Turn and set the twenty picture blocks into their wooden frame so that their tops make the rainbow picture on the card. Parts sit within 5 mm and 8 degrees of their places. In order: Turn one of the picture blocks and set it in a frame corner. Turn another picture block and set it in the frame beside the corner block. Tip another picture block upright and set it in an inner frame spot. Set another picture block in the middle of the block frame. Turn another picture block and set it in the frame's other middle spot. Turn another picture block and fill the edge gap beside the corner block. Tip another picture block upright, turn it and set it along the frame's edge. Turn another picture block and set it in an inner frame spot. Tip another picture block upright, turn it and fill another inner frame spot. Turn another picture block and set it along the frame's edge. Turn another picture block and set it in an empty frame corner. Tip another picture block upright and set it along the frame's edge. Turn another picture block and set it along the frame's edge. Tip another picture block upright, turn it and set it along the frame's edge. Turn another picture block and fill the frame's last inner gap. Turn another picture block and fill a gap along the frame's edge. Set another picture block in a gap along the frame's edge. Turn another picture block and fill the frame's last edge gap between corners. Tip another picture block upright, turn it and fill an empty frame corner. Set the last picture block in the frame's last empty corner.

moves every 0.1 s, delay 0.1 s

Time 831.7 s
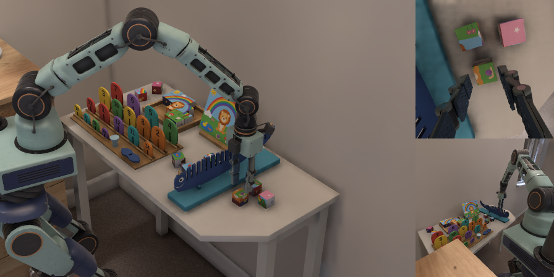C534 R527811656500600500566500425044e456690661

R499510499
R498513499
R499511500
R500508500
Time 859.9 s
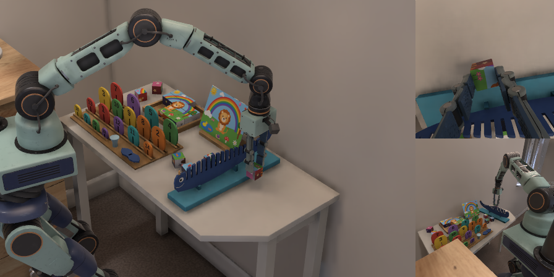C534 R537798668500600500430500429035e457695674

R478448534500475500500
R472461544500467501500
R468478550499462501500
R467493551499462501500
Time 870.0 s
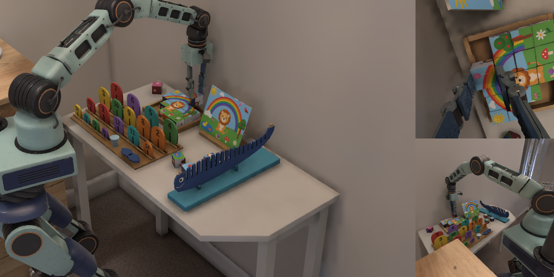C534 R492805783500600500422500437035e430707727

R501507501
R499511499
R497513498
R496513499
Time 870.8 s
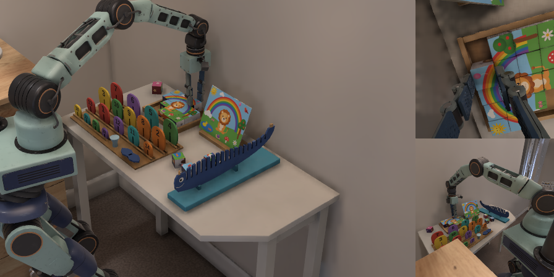C534 R491813783500600500423500437035e430709728

hold
hold
R500500500500499500510
R500500500500499500509
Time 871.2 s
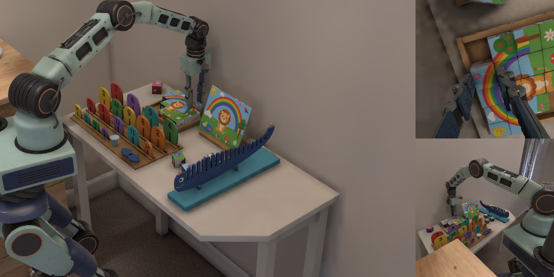C534 R491814783500600500423500437035e431710728

hold
hold
R499495497500501500500
R496486492
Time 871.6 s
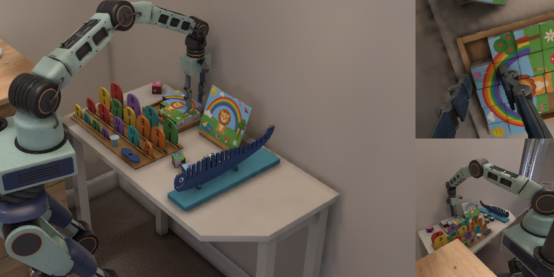C534 R491814783500600500423500436044e431710728

R491469477500502500500
R483452456499505500500
R477449439500507500500
R475462430500507501500
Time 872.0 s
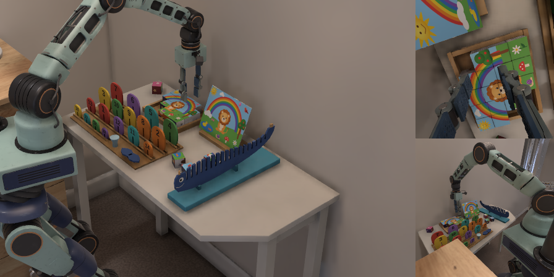C534 R486799769501600501420501441044e425693723

R477479429499508501500
R481491430498508501500
R485498436498508501500
R492501439499508501500
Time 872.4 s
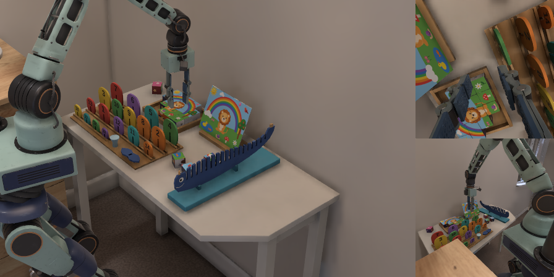C534 R477791739501600501413501450044e415671705

R497503443499508501500
R502507447499508501500
R506521454499508501500
R508542459499508500500
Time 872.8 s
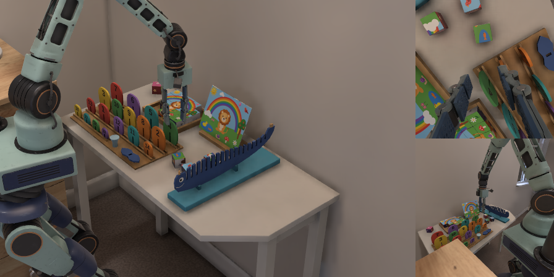C534 R476793716500600501408500461044e413664695

R507548470499506500500
R504535483499503500500
R502519492
R500507497
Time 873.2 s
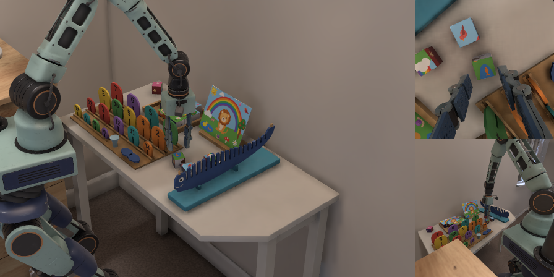C534 R478810704500600500405500468044e424670696

R500501500
hold
hold
R501505499
R501511499
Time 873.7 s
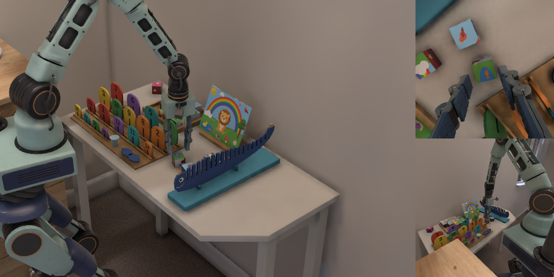C534 R478811704500600500405500468044e426671696

R500514499
R500512500
R500508500
R501505500
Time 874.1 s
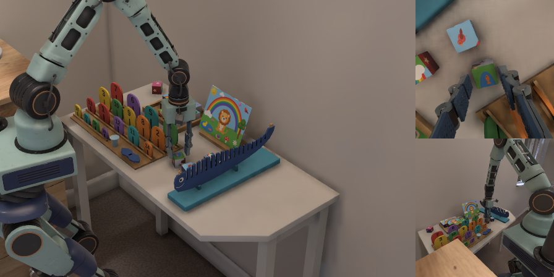C534 R479816704500600500405500468044e429674697

hold
R500500500
R500500500500500500481
R500500500
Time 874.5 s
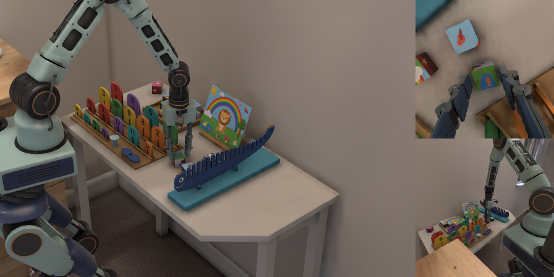C534 R479817704500600500405500468044e430675698

hold
hold
hold
hold
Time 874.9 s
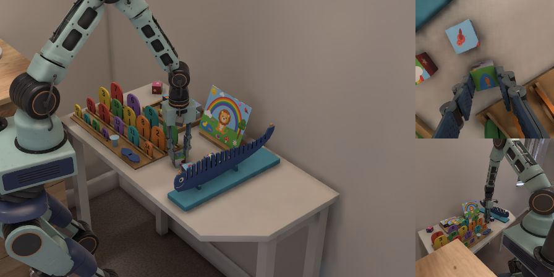C534 R479817704500600500405500468035e430675698

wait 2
R500491500
R500480500
R499463501
R499450502
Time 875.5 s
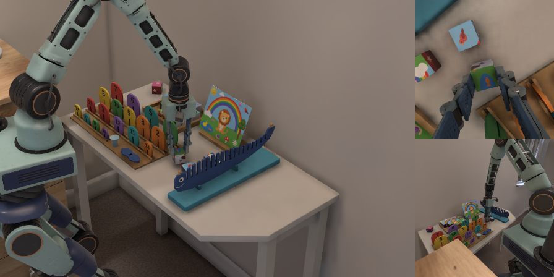C534 R479811704500600500405500468035e427672697

R497443509500499500500
R495447518500498500500
R491461533499496501500
R488478545499494501500
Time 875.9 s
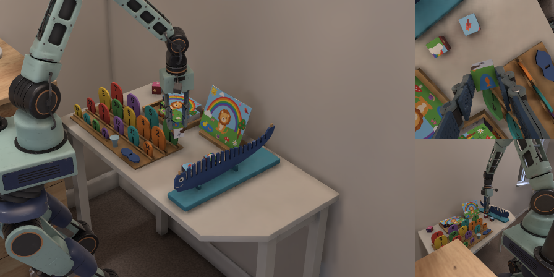C534 R477788709501600501406501466035e413662691

R486492554499492500500
R484498556500492500500
R484500557501492500500
R485500557501492500500
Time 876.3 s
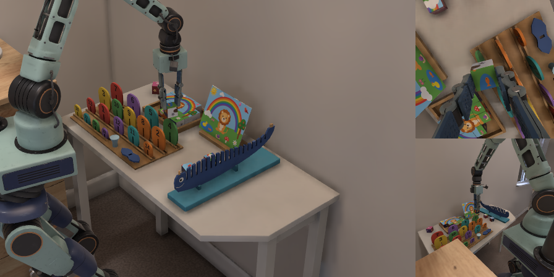C534 R471785732500600499411500455035e408663697

R485500556501493500500
R484502556501493500500
R484507556501492500500
R485516555501492500500
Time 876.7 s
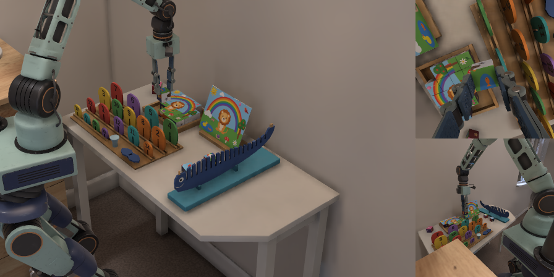C534 R464785757500600499416500446035e407668707

R486533550501493500500
R489546543501495500500
R493541529501497500500
R496527515501498500500
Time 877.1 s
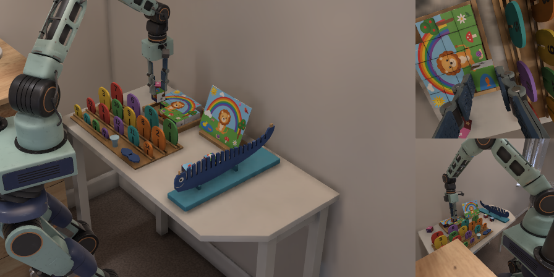C534 R458800777500600499422499438035e409681721

R499511505
R500503501
hold
R500500499
hold
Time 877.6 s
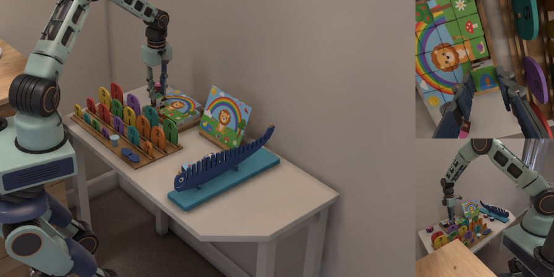C534 R458805780500600500422500437035e410686725

R500504499500499500500
R500507500
R502511501
R504512502
R504512501
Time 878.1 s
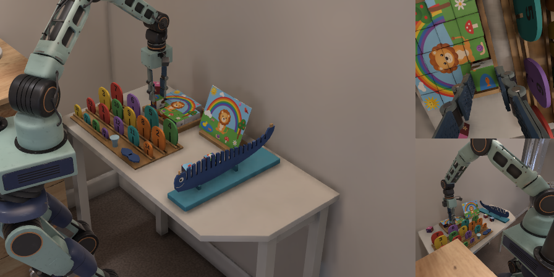C534 R458808780500600500423500436035e411687726

R502511499
R501511499
R501510499
hold
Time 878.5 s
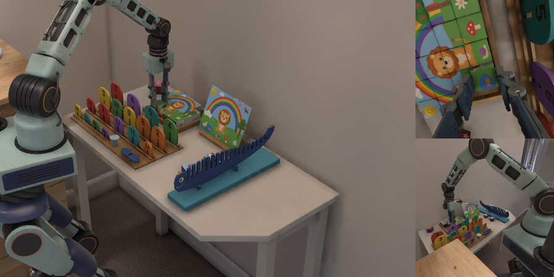C534 R459813780500600500423500436035e412690728

hold
R500500500
hold
R500500500500500500510
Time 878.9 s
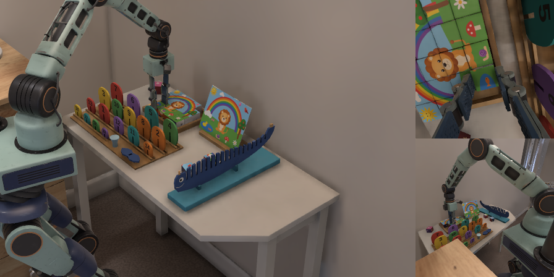C534 R459814780500600500423500436035e413691728

R500500500500500500509
hold
hold
R500499500
R502491497500498500500
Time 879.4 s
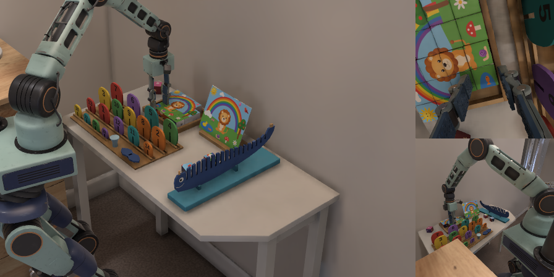C534 R459814780500600500423500436044e413691728

R505481491500495500500
R513467478500488500500
R520460466500481500500
R527470456500475500500
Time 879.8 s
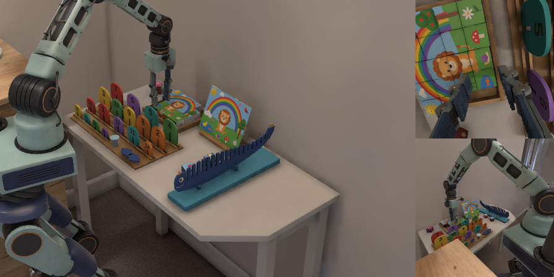C534 R462807775500600500429500429044e413685723

R530487450500472500500
R531498449500472501500
R531500448500472500500
R530500449500472500500
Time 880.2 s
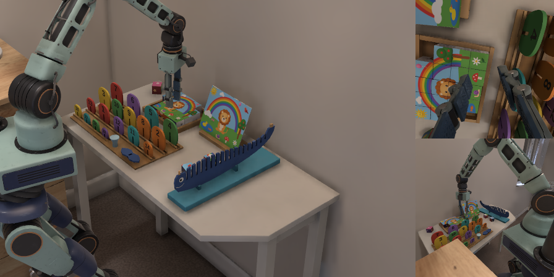C534 R474798754500600500462500408044e420676709

R530500449500471500500
R532500449500471500500
R531500449499472500500
R531500448499471500500
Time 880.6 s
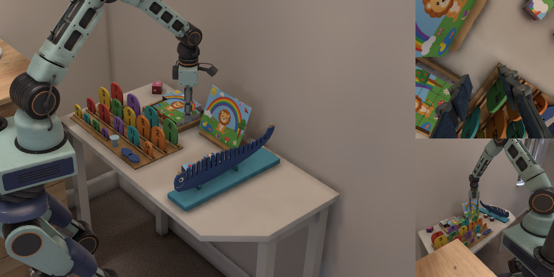C534 R488798732500600501504501400044e429673696

R530503450500472500500
R528515454500474500500
R524527461500478499500
R517529474500485499500
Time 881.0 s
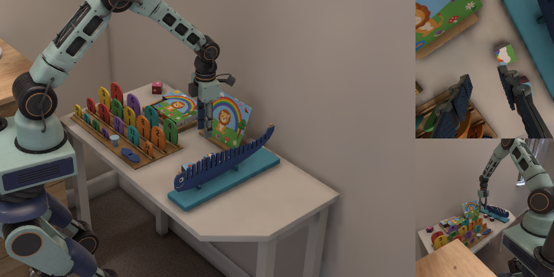C534 R501801710500600500543500410044e438675684

R509523486500492500500
R502512496
R500504499
R500500500500500499500
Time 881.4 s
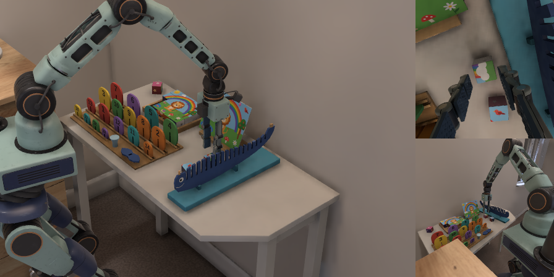C534 R505811703500600500557500418044e445681680

hold
hold
R499505500
R499511500
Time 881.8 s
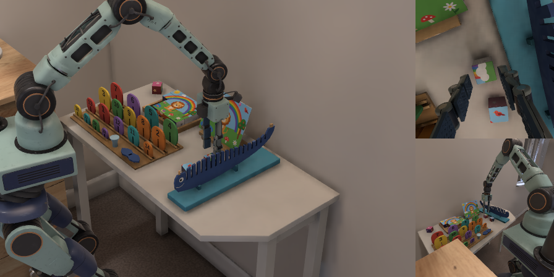C534 R505811703500600500557500418044e445681680

R500513500
R500512500500501500500
R500509500
R500505500
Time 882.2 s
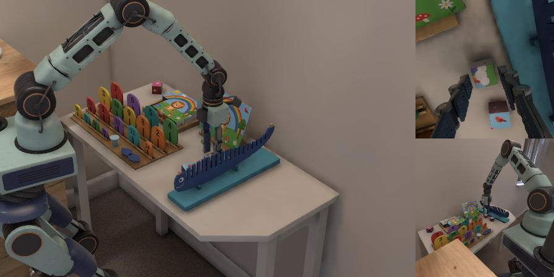C534 R505816703500600500556500417044e447683681

hold
hold
R500500500500500500481
hold
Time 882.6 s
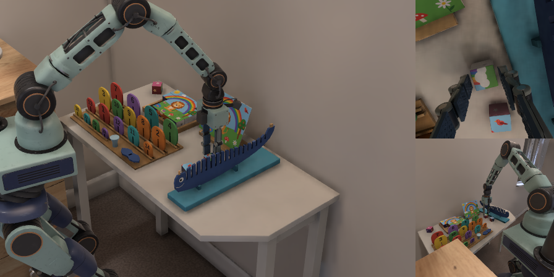C534 R505817703500600500556500417044e448684681

hold
hold
hold
hold
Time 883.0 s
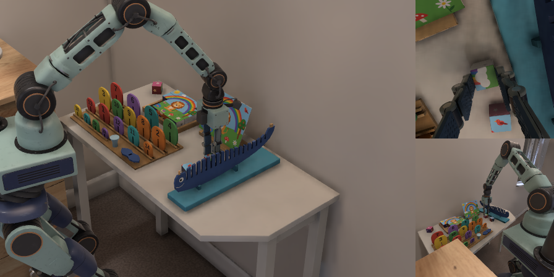C534 R505817703500600500556500417035e448684681

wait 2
R498498504500501500500
R495494510500504500500
R489488522500510500500
R482484534499517500500
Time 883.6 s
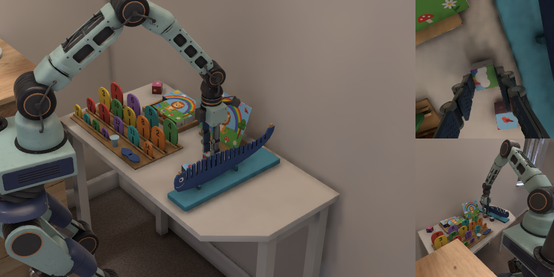C534 R504816706500600500552500415035e447683682

R477482545499521500500
R474482551499523500500
R473483552500525500500
R472486552500526500500
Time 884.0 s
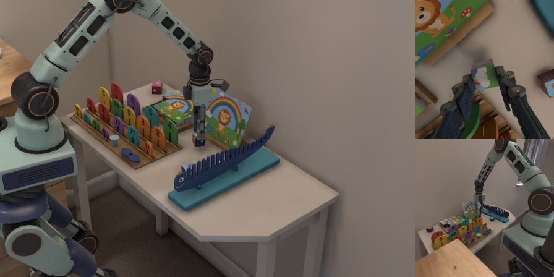C534 R493808726501600499522499403035e437679694

R473491553500525500500
R473497554500525501500
R473501553500525501500
R473500552500525500500
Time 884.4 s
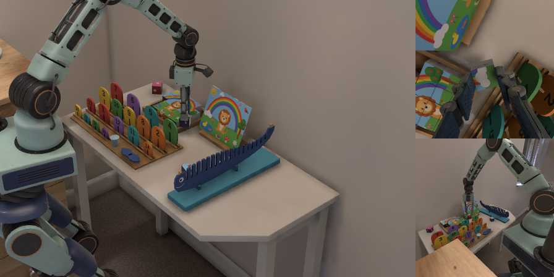C534 R482805749500600499484499401035e427679707

R473500552500525499500
R473500552501525499500
R473501553501526500500
R474500552500525500500
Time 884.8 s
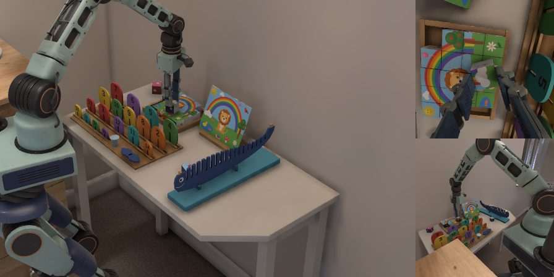C534 R470805772500600500449500414035e418685720

R476500548500523500500
R479500540501520500500
R486501526501513500500
R493500514501506500500
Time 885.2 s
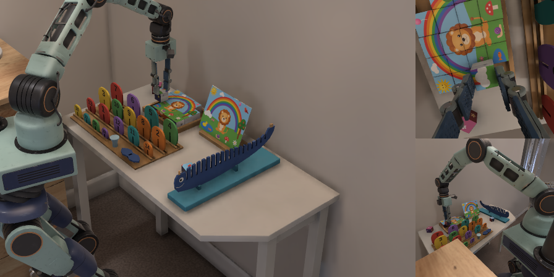C534 R460805791500600500425500434035e411693730

R498500505500502500500
R500499501500501500500
R500500500
hold
R500501500
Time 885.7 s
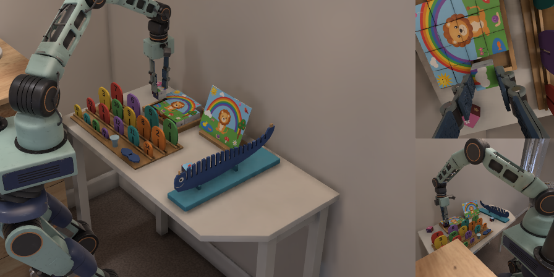C534 R459805793500600500422500437035e410695732

R500504500
R501508500
R502511499
R503512498
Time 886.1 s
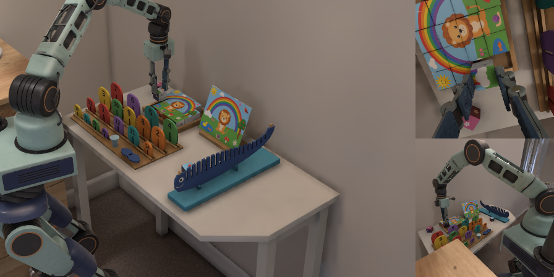C534 R459807793500600500422500437035e410696732

R503512499
R502512500
R501511500
R501509500
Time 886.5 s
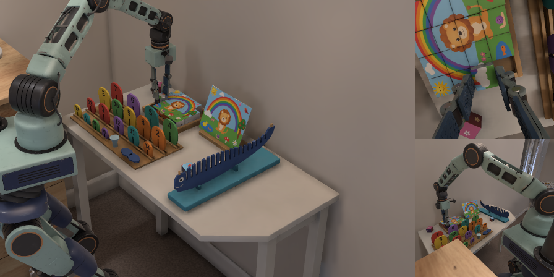C534 R460813793500600500423500437035e412699733

R501505500
hold
hold
R500500500500500500510
R500500500500500500509
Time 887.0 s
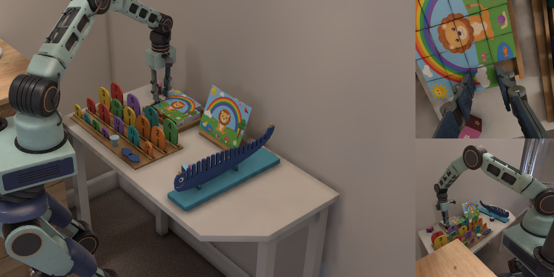C534 R460814793500600500423500437035e412700734

hold
hold
hold
R498497502499498499500
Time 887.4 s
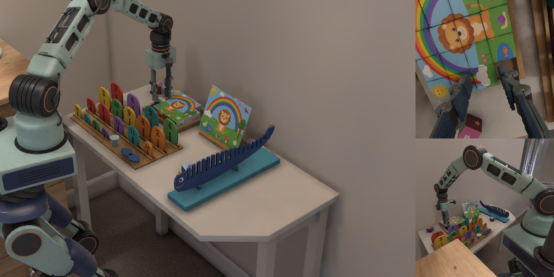C534 R460814793500600500423500437044e412700734

R495494506498494498500
R489491517497484496500
R484491527495475494500
R484494538494468491500
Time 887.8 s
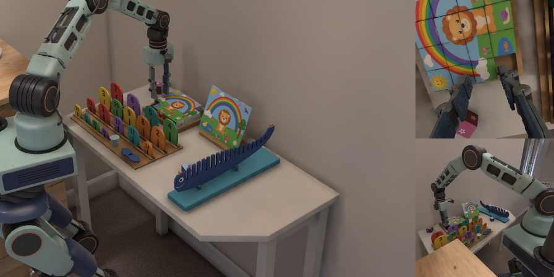C534 R458812796503600498430500428044e409701735

R488498546494465489500
R494501548495467489500
R499502545497471490500
R502501531499481493500
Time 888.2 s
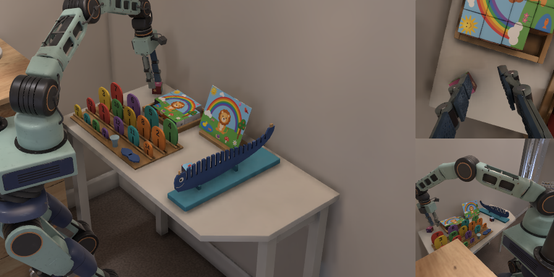C534 R453810814520598494472500404044e403715743

R502500517501490497500
R502499507501496499500
hold
hold
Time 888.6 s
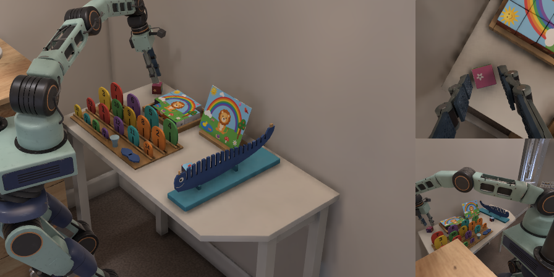C534 R453811823527596497492499400044e402724746

hold
R501506501
R501512502
R501516501500501500500
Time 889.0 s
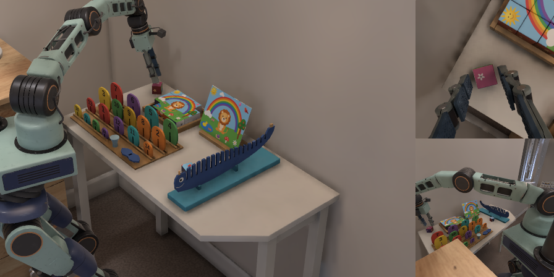C534 R453811824527596498492500400044e403725746

R500513501
R500510500
R500506500
hold
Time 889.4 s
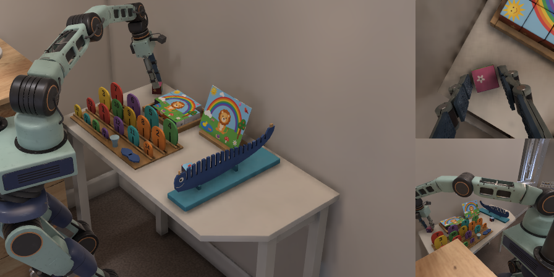C534 R454817824527596497491500400044e403729746

hold
R500500501500500500481
hold
R500500500
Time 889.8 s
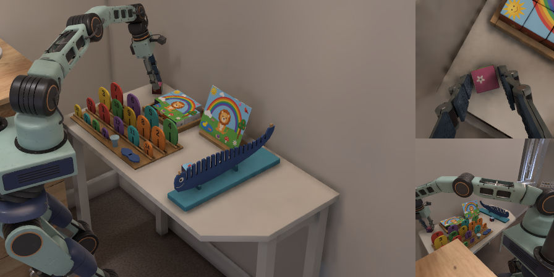C534 R453818824527596497491500400042e403730746

hold
hold
hold
R497491497500503500500
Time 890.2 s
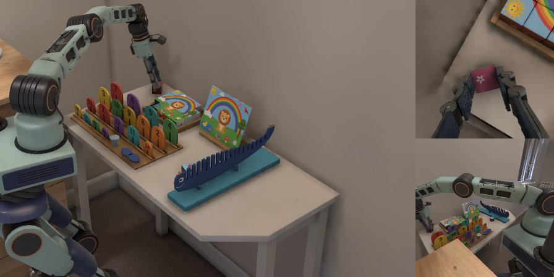C534 R453818824527596497491500400035e403730746

R493481493500507500500
R485471485500516500500
R477469477500524500500
R472479473500528500500
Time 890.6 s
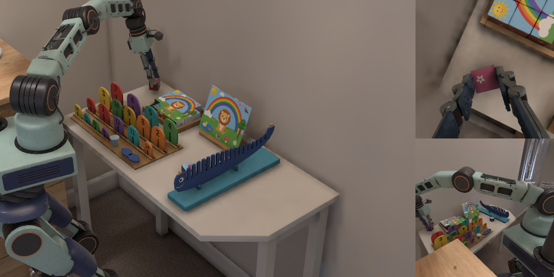C534 R450811821527596494478500402035e400721746

R473492473499528500500
R482500480499520500500
R490500490499511500500
R496500496
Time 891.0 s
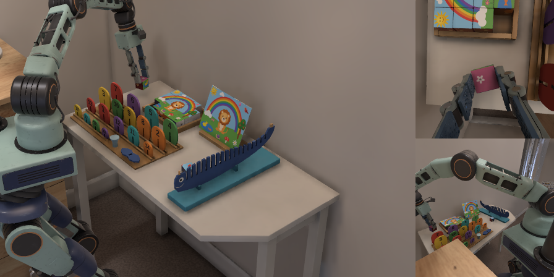C534 R440805810523596486444501417035e392709743

hold
R500500500500500500500
hold
R500501500
R501506500
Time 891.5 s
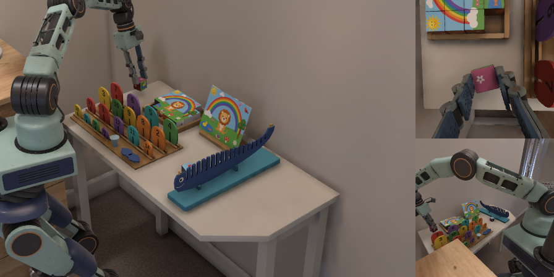C534 R439805810523596484441501419035e391709744

R501511500500499500500
R500516500
R500520500
R500521500
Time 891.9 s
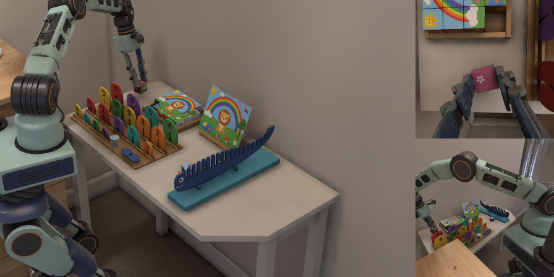C534 R439809810523596485442501419035e392711744

R500519500
R500513500
R500507500
hold
